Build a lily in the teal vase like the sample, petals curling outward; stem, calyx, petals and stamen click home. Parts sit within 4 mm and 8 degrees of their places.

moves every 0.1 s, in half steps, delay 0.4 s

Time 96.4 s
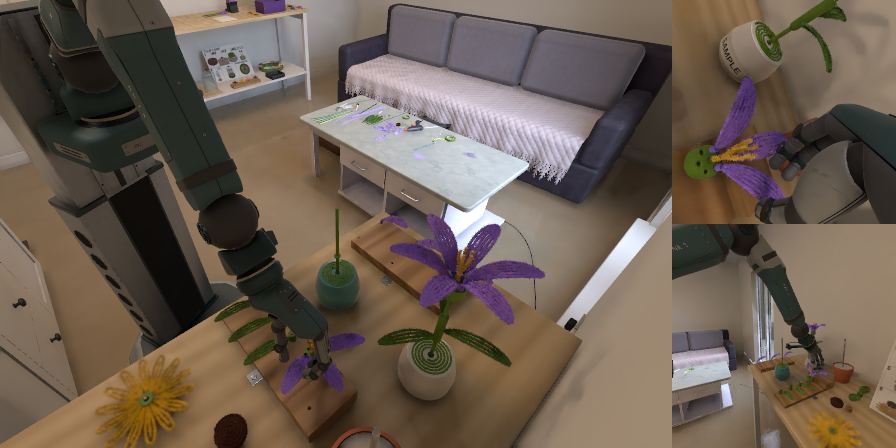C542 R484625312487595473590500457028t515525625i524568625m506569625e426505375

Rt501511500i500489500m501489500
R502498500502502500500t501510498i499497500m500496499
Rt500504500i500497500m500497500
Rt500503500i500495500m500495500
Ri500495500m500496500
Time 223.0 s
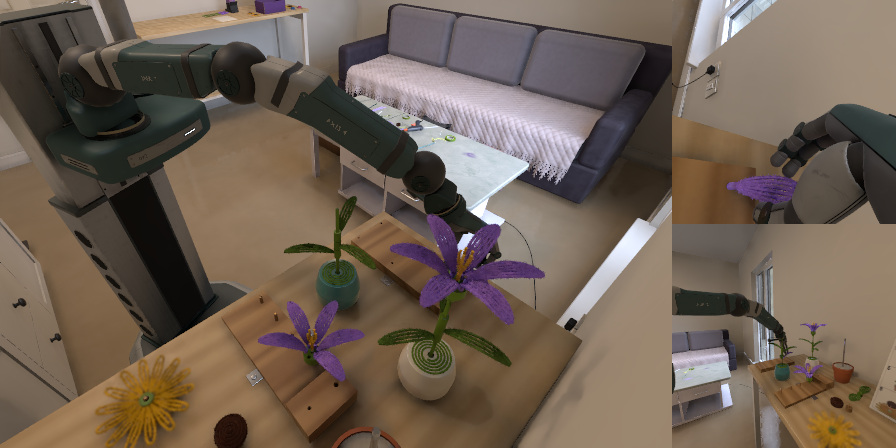C542 R565635365502596471600500505036t515522624i524572625m507572625e458549400

hold
Rt500505500i500495500m500495500
hold
Rt500505500i500495500m500495500
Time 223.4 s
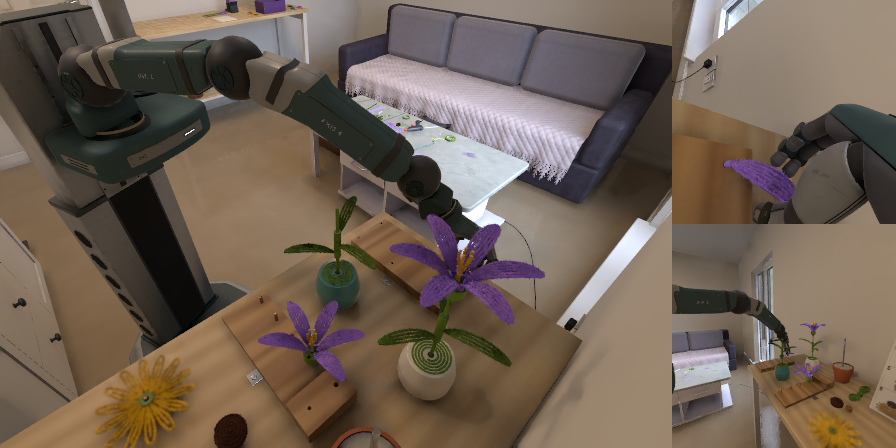C542 R564635363501596471600500504036t515522624i524572625m507572625e458548399

Rt500504500i500496500m500496500
Rt500499500i499500500m500499500
Rt500503499i500498499m500498499
Rt501508498i500497499m500497499
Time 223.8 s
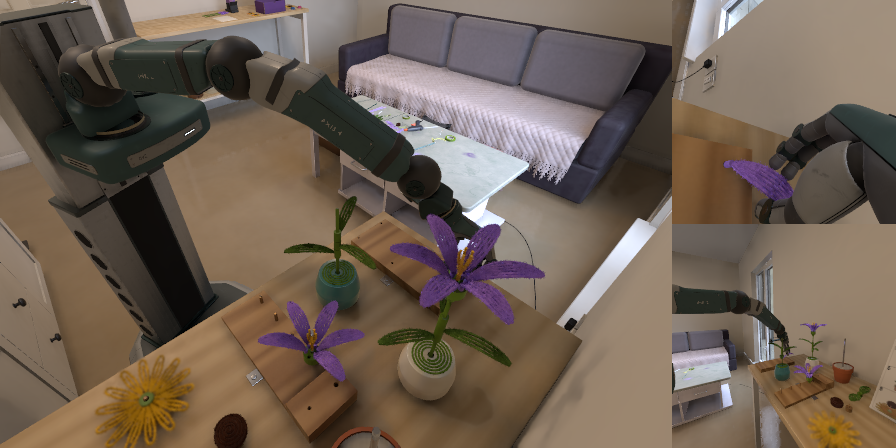C542 R564635363501596471600500504026t515526624i524568625m507568625e458548399

Rt501510498i500496499m499496499
Rt501508498
Ri499495499m500495498
hold
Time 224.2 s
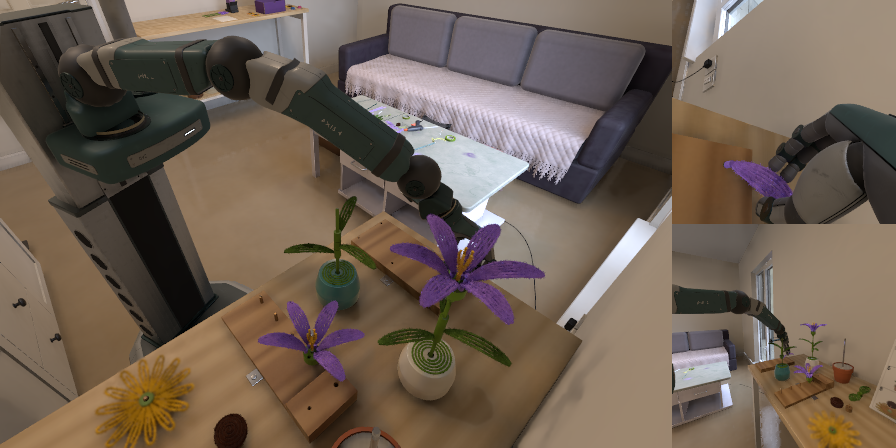C542 R564635363501596471600500504023t515528624i524566625m507566625e458548399

Rt500507499
hold
hold
R500494500
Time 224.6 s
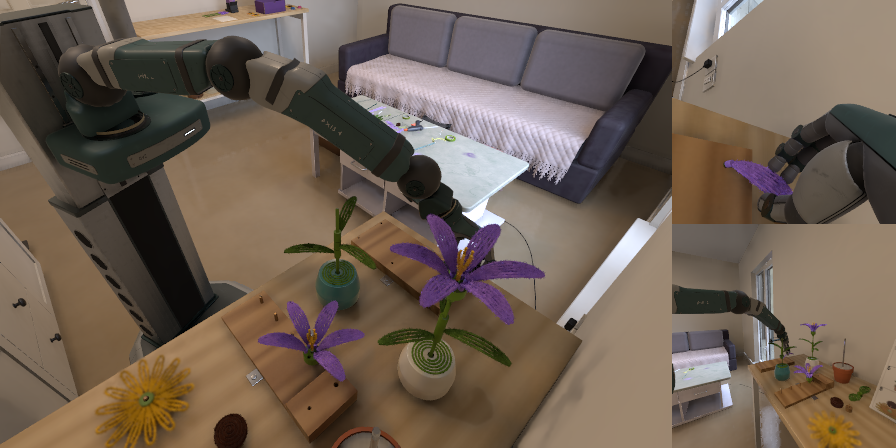C542 R564635363501596471600500504019t515530623i524564625m507564624e458548399

R500484500t501507498i500496499m499496499
R498468498
R494452498
R486430494500502500500
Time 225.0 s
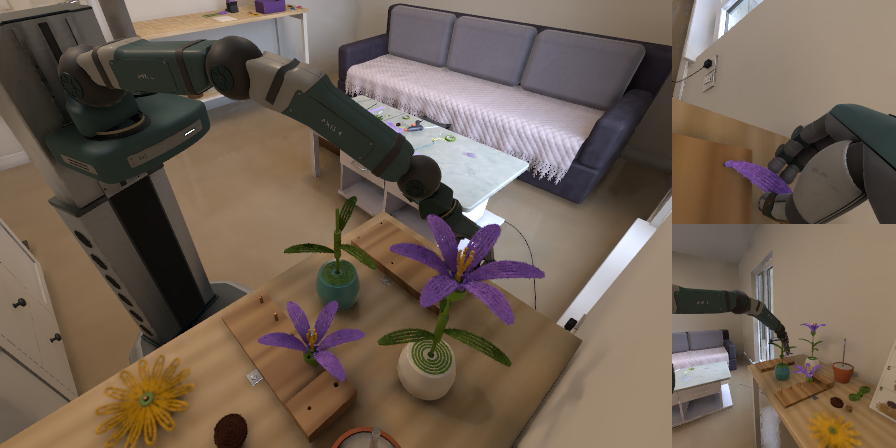C542 R564635363501596471600500504017t515531624i523564625m507564624e458548399

R478402492
R470380490500502500500t500505499m500497500
R468370488500502500500t500504499
R468368488500504502500i499497500
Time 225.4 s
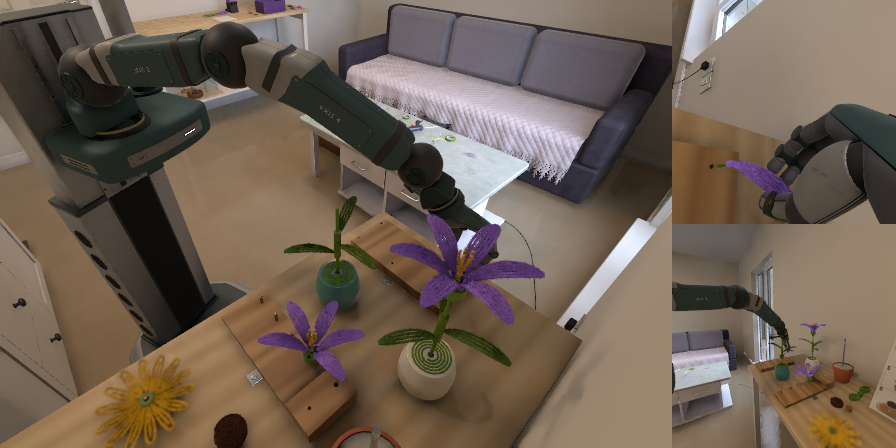C542 R562625362501596471600500503016t515532623i524563624m506563624e456539400

R468368486t500503499m500499499
R462370484500504502500t500502500i500499500m500499500
R454374478500506500500t500501500m501500500
R436390465500508500500t500500501
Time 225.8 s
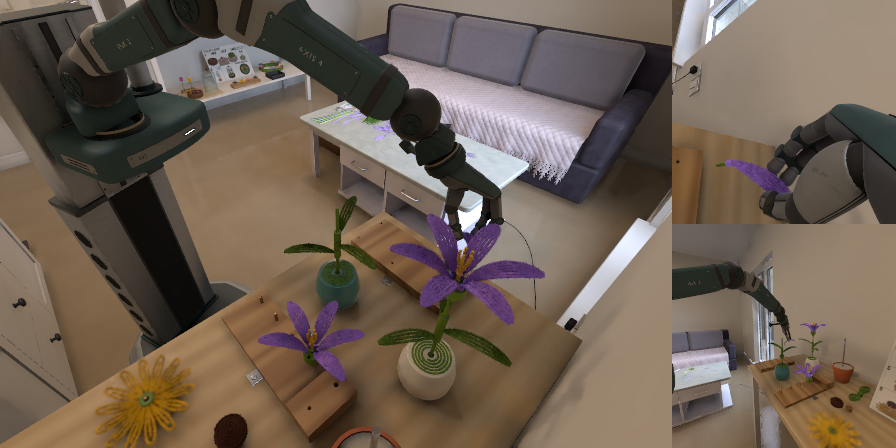C542 R555596360501596471600499501015t515532623i523562625m506562625e449519401

R416416447500510502500
R401446435498514502500i500500501
R393472425498516500500t501500499i500501500m499500500
R387490423500518500500
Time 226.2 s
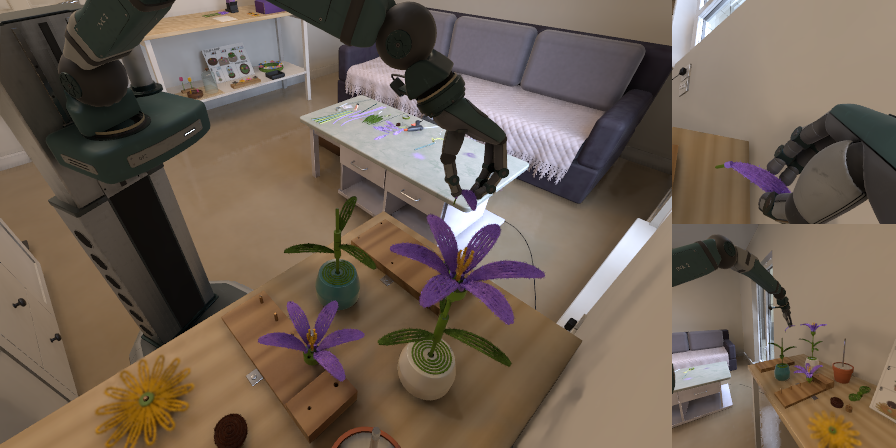C542 R547574356500595470600499498017t515531624i524562625m507563625e438504402

R385498421500520502500
R387500419500520502500
R387500419498520502500t500503500i500499500
R387510419498522502500t500506499i500497500m500498499
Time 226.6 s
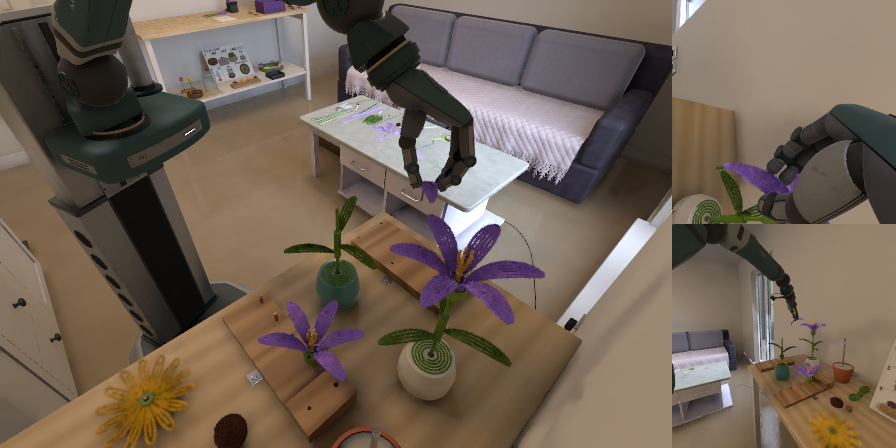C542 R525566342497595469599499486019t515529624i524563625m506563625e424492401

R389524419498522502500t500507499
R401552425500520502500t500505499
R423582437500516502500t500503499
R444610451500512500500t500501500i499499500m500499500
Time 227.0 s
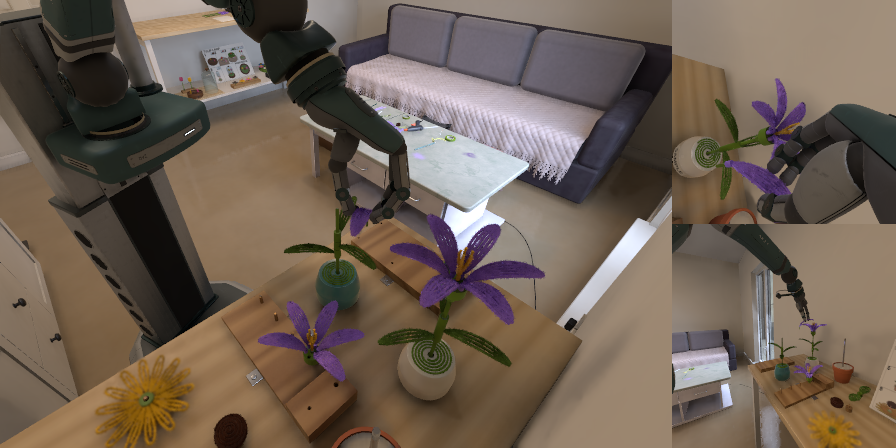C542 R502567326492595470596499472018t515530624i524563625m506563625e413487399

R464626464498508500500
R478634472498506500500t500501500
R484634476500504500500t500501500
R488626482500504500500
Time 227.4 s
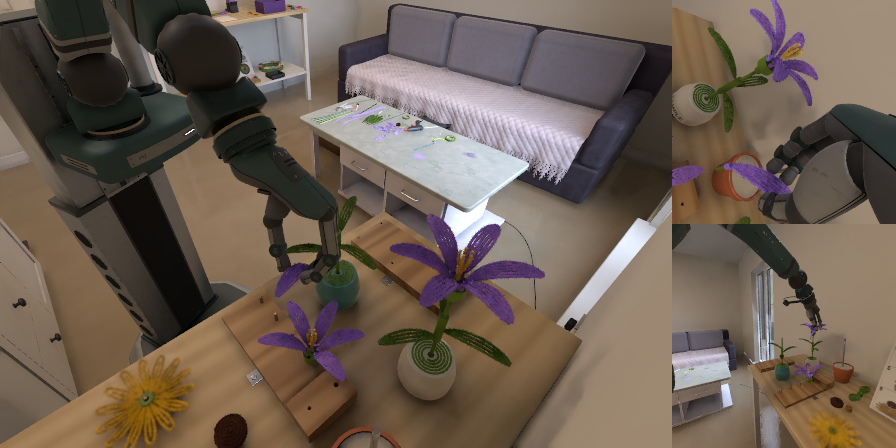C542 R486582313487595471592500461018t515530624i524563625m506563625e411488392

R492612490t500501500
R498586502m501500500
R506554512500498500500
R508526516500496500500i501500500
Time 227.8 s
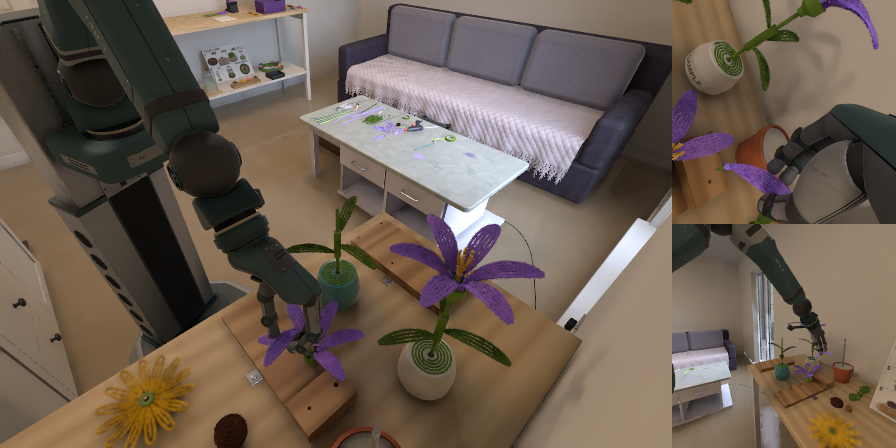C542 R482613308486595471590500457019t515529624i523563626m506563625e418499381

R506510510t500501500m499500500
R502502504
hold
hold
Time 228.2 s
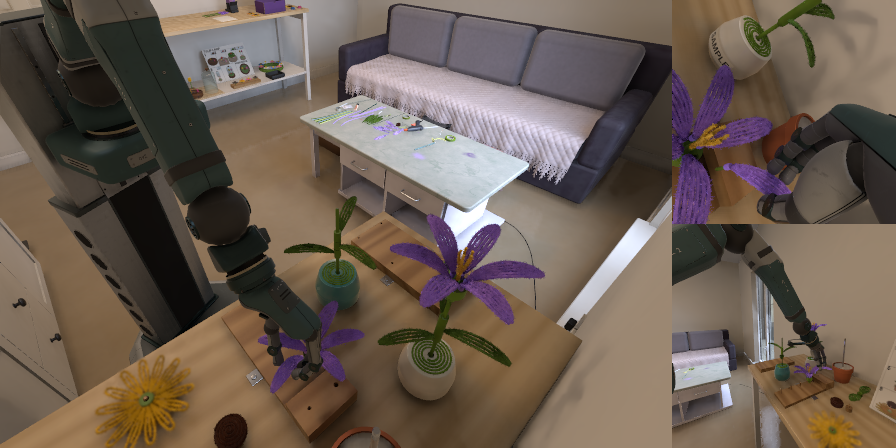C542 R482623310486595471591500458019t515529625i524563626m507563625e423506377

R502500508
R504500514
R504500516502500500500
R504500516502500500500
hold
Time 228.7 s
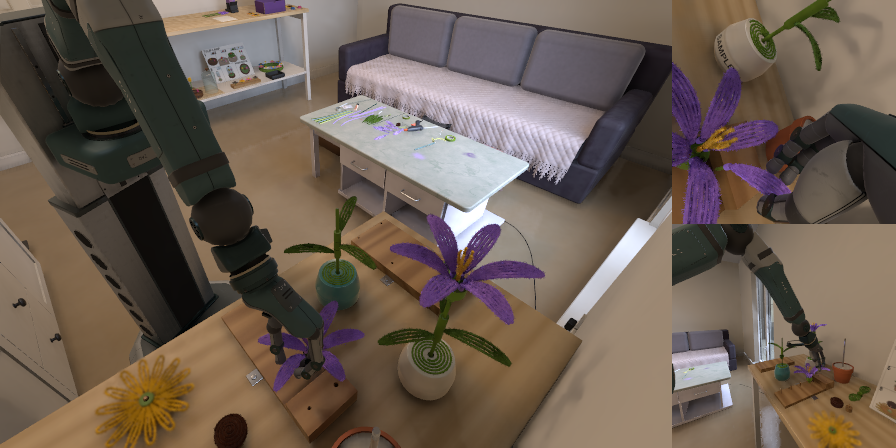C542 R483623310487595471591500458020t514529625i524563626m506564625e423506378

hold
hold
R502506500
R502510498
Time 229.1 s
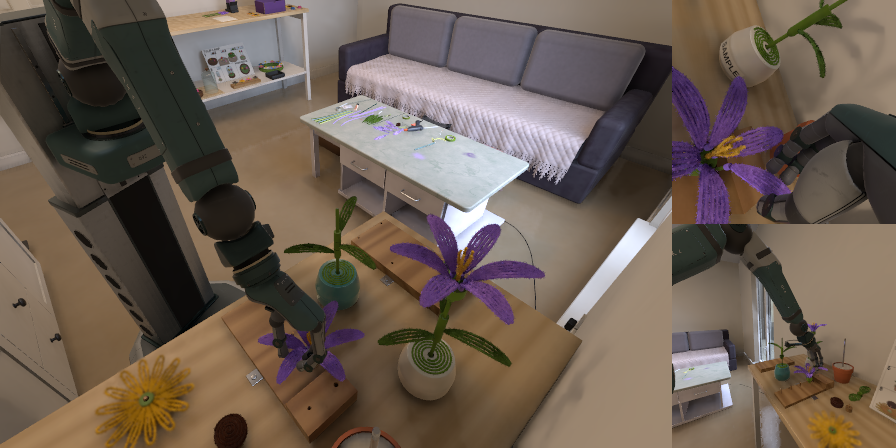C542 R484623314487595472591500459020t514529625i524563626m506564625e423505379

R504510496
R504510496
R502510498
R502512498
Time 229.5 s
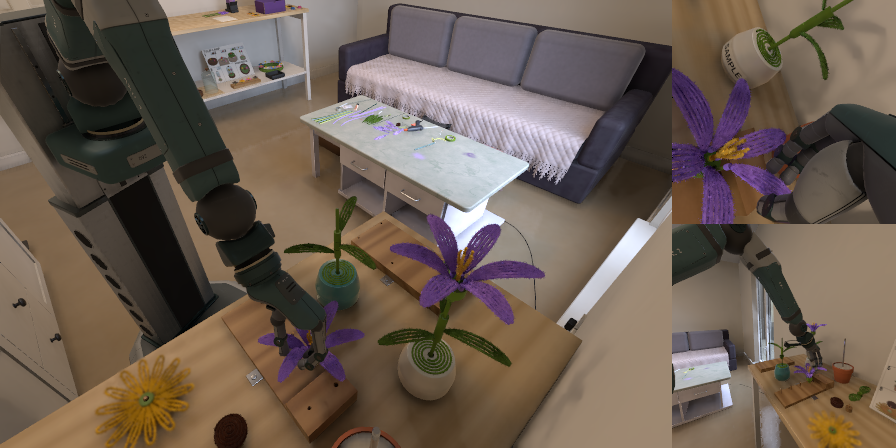C542 R484624314487595472591500459020t514529625i524563626m506564625e424506378

R500514500
R498514502
R498508502
hold
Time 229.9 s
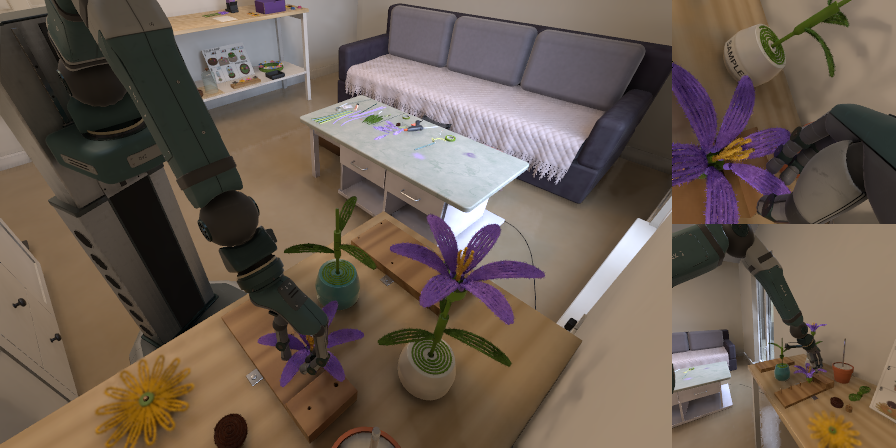C542 R484627313487595472591500459020t514529625i524563626m506564625e425508377

hold
hold
hold
Rt501501500
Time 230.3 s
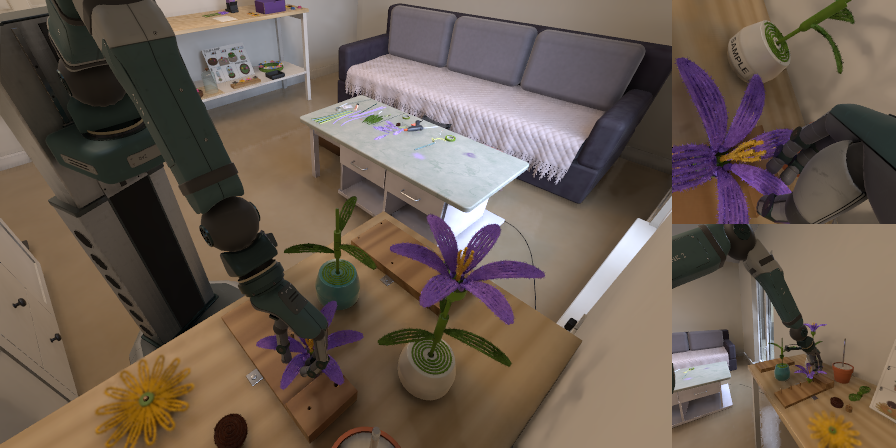C542 R484628313487595472591500459020t514529625i524563626m506564625e425509377

Rt500501500
Rt500498500i500502500m500502500
Rt500496500i500505500m500505500
Rt500495500i500505500m500506500
Rt500497500i500504500m500503500
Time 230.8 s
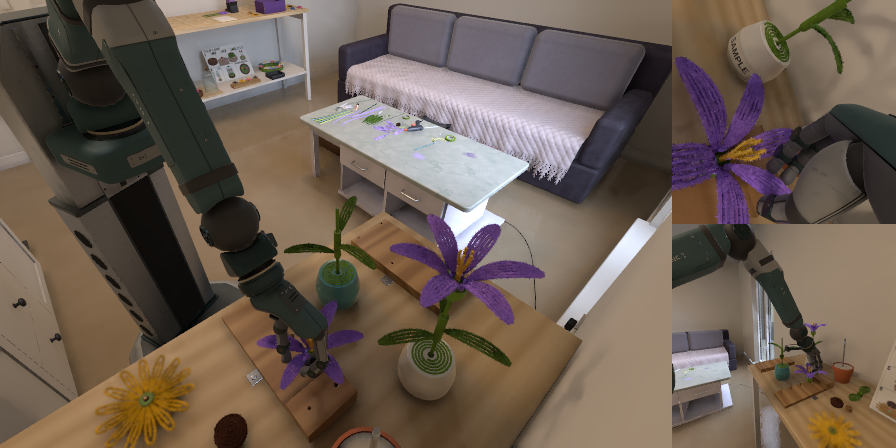C542 R484628313487595472591500459020t515528625i524563626m506564625e425509377

hold
Rt501501500
hold
hold
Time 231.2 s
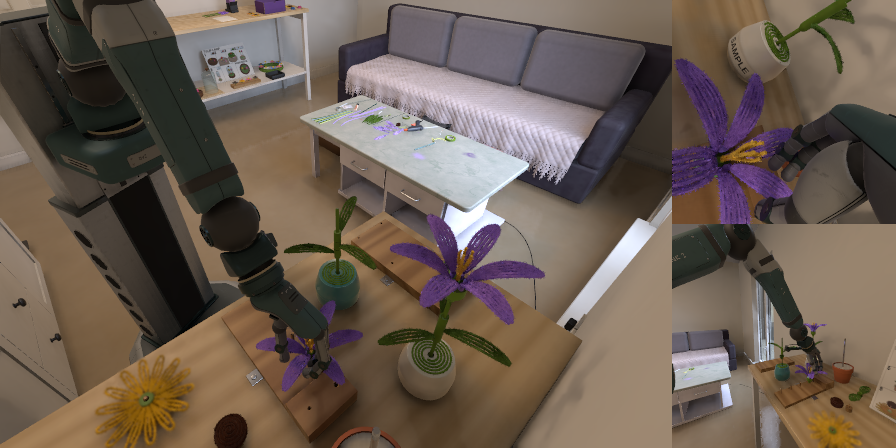C542 R484628313487595472591500459030t514524625i524568626m506569626e425509377

R500496500
R500488500i499499500
R500482500
R500478500
R500484500
